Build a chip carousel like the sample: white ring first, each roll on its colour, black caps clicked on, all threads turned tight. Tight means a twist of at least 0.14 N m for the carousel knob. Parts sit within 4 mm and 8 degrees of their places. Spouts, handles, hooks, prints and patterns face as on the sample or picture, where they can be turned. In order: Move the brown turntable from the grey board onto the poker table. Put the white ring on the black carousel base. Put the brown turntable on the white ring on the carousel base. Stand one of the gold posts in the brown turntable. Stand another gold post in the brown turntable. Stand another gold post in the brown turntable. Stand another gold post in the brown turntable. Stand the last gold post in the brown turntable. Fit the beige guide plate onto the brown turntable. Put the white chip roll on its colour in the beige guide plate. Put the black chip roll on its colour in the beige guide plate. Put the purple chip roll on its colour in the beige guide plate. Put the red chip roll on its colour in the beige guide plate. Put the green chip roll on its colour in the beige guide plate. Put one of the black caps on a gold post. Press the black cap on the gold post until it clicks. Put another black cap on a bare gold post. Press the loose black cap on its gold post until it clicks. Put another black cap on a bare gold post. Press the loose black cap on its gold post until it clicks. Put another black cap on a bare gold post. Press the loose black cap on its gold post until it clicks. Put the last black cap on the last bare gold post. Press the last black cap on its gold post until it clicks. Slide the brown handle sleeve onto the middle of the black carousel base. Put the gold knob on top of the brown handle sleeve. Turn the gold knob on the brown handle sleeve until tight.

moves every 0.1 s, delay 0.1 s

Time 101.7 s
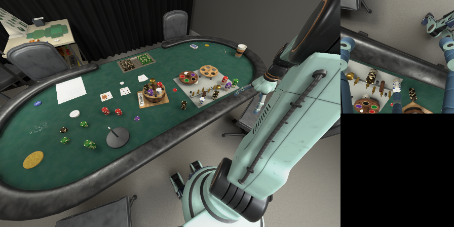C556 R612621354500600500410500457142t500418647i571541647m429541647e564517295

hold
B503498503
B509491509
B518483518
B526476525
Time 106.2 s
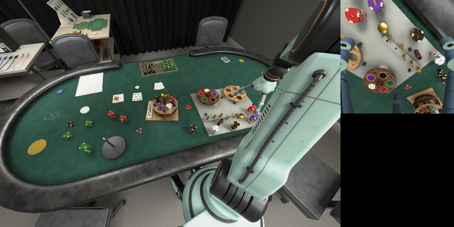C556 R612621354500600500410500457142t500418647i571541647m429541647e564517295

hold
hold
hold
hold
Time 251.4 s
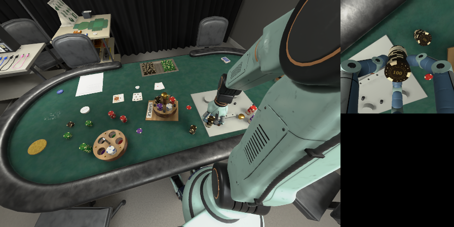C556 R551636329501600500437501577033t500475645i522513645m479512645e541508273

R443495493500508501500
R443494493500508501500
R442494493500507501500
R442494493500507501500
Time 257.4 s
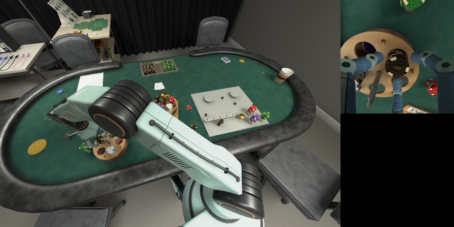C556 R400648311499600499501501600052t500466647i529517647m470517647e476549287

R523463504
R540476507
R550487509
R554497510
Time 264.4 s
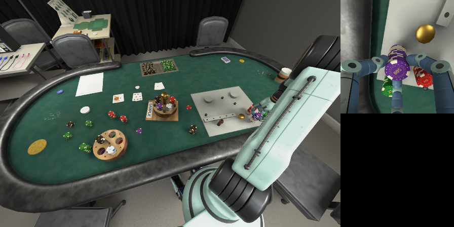C556 R644653350500600500506500600033t500476645i521513646m478513646e590537308

R500492500
R500497500
hold
hold
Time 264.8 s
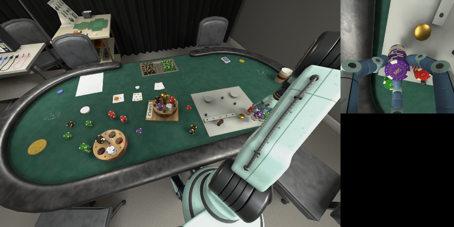C556 R644650350500600500506500600033t500476645i521513646m478513646e589536307

R497489499
R491478498
R476474494500496500500
R461478491500492500500
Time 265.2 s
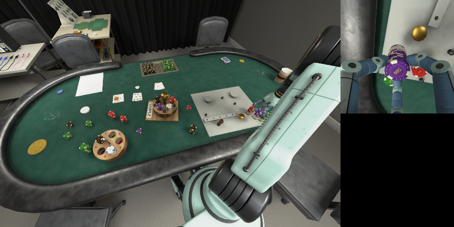C556 R638643349500600500504500600033t500476645i521513646m478513646e584530305

R452485489500488500500
R448491488500486500500
R448495488500486500500
R446496488500486500500
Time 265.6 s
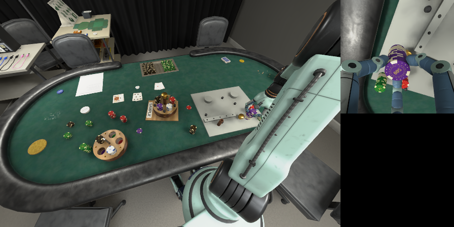C556 R617638344501600500485500599033t500476645i521513646m478513646e569520298

R447496488499486501500
R447496487499485501500
R447496487500485501500
R447496488500485501500
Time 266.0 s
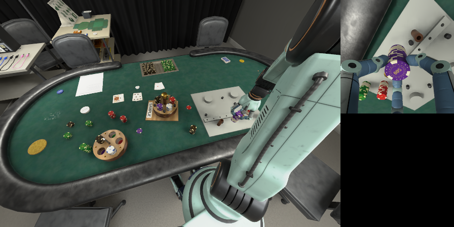C556 R594637339501600500464500593033t500476645i521513646m478513646e556514290

R446497488499485501500
R447497488499486501500
R446496488500486501500
R446496488500486501500
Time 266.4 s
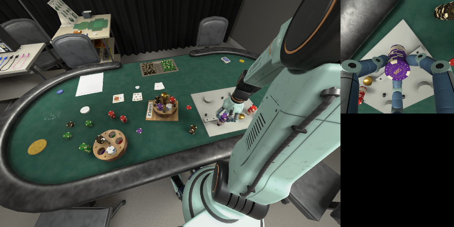C556 R574636334501600500447501585033t500476645i521513646m478513646e548510283

R447496488500486501500
R446496488500485501500
R447496488500485501500
R446497488499485501500
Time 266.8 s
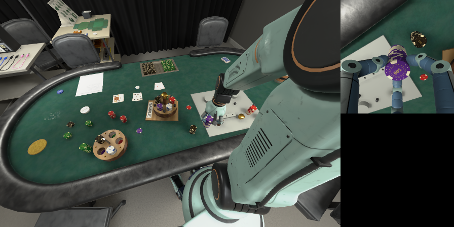C556 R548634328501600501428500569033t500476645i521513646m478513646e541507271

R446497488499486501500
R446496488500486501500
R445496488500485501500
R446496488499486501500
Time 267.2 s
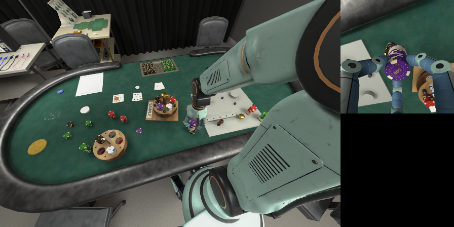C556 R525633323501600501414501551033t500476645i521513646m478513646e540506267

R446497489499486501500
R446497488500486501500
R445497488500485501500
R445497488499485501500
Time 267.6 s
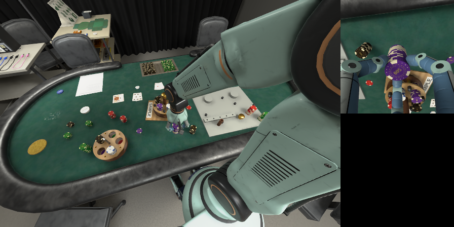C556 R502632318501600501405501532033t500476645i521513646m478513646e538507270

R445497489499486501500
R446497489500486501500m537480473
R445496488500486501500
R446497488499486501500
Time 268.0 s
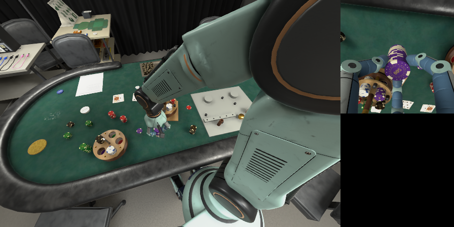C556 R479630313501600501401501511033t500476645i521513646m478513646e530509275

R445497488499486501500
R445497488499485501500
R445497487500485501500
R446497487500486501500
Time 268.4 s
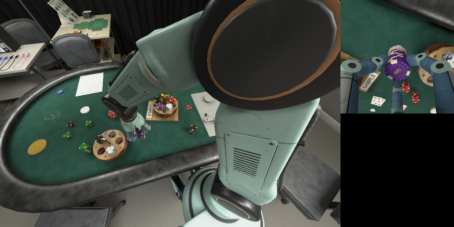C556 R455629307501600500401501489033t500476645i521513646m478513646e517514278

R446497488500486501500
R448498488500486501500
R447498487499485501500
R446497487499485500500
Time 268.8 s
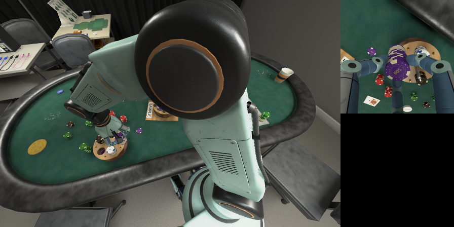C556 R432628302501600500405501468033t500476645i521513646m478513646e502521279

R447498488500486500500
R450501488500487501500
R457507490500489501500
R466513492500492501500
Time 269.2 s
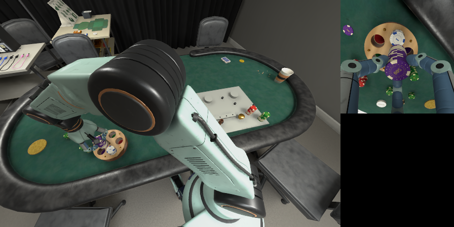C556 R411628297501600500413501450033t500476645i521513646m478513646e487532279

R477520495
R487525497
R495523499
R499517500
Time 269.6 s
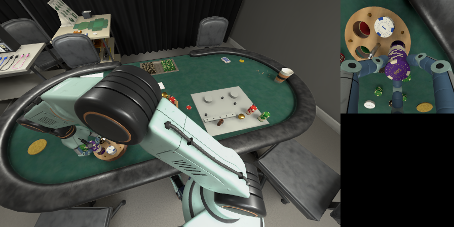C556 R404638296501600500415501447033t500476645i521513646m478513646e480539279

R501508501
hold
hold
hold
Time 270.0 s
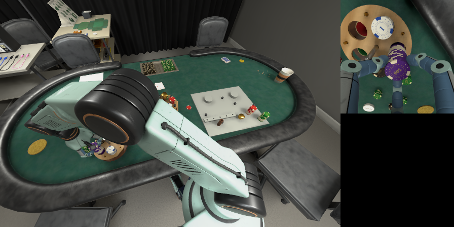C556 R404640296500600500415500447033t500476645i521513646m478513646e480540279

R500506500
R500512500499500501500
R500512500
R500509500
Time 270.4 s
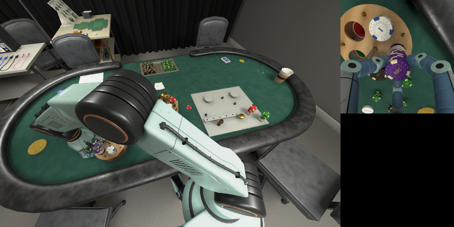C556 R404644296500600499415499447033t500476645i521513646m478513646e479541280

R500509500
R500510500
R500513500
R500515499
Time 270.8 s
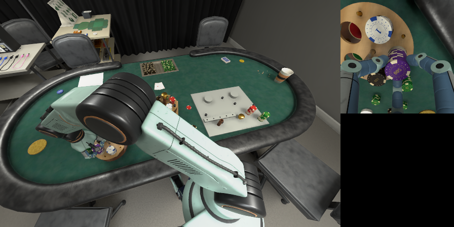C556 R404649296499600499415499447033t500476645i521513646m478513646e477543280

R500515499
R500512500
hold
R500501500
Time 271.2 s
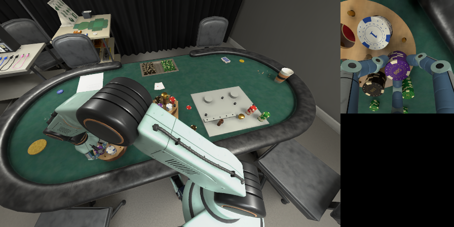C556 R404654296500600499415499447033t500476645i521513646m479513646e476545281

R500500500
hold
Rt500522489i470484481m530484481
Rt500508497i489494495m511494495
Rt500499500i501500500m499500500
Rt500497500i502501500m498501500
R500501500t500495500i504502500m496502500
Rt500492500i506504500m494504500
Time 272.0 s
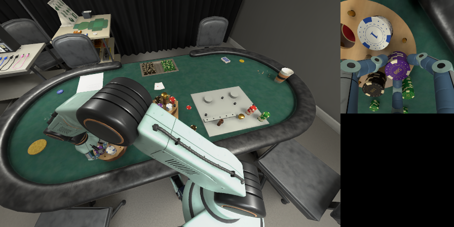C556 R404654296499600499415499447039t500473646i524514646m476514646e476545281

Rt500492501i506503500m494503500
Rt500496501i504502500m496502500
R500498500
R500487500
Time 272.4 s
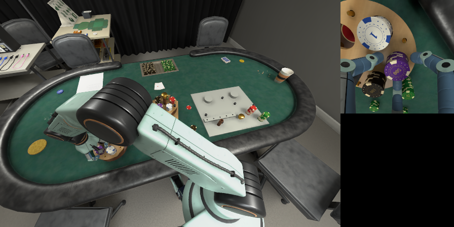C556 R404654296500600499415499447053t500465646i530517646m471517646e476545281

R500475500
R503461501
R508454502
R520463506500505500500
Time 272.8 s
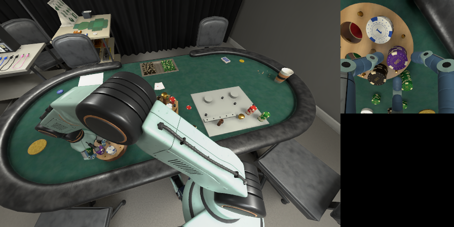C556 R405641296499600499415499447053t500466647i530517646m470517646e481538279

R532477510500511500500
R539489513500515499500
R541497514500518499500
R541501513500519499500
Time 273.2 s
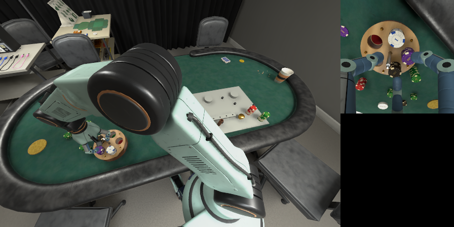C556 R419633300499600499407499462053t500466647i530517646m470517646e493527281

R541502513500519500500
R541503513500519500500
R541503513500519499500
R541502513500519499500
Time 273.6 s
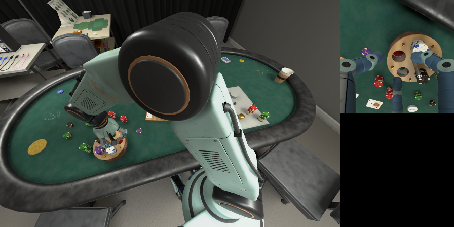C556 R437634306499600500400499490053t500466647i530517646m470517646e505521282

R541502513500519499500
R541502513500519499500
R540503513500519499500
R540503513500519499500
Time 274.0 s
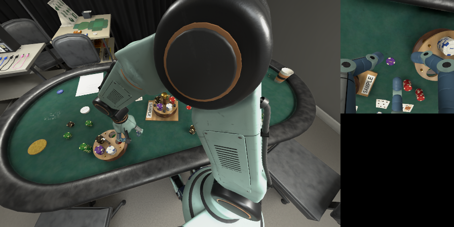C556 R454635311499600500402499519053t500466647i530517646m470517646e515516281

R541502513500519499500
R541502513500519500500
R541503513500519500500
R542503513500519499500
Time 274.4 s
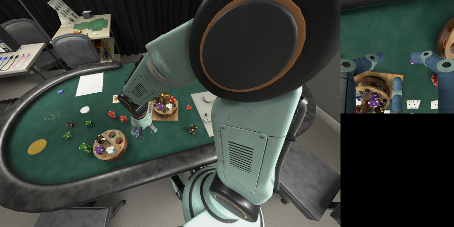C556 R472636317499600500411499546053t500466647i530517646m470517646e524513280

R542502513500520499500
R541502513500519499500
R541503513500519499500
R540503513500519499500
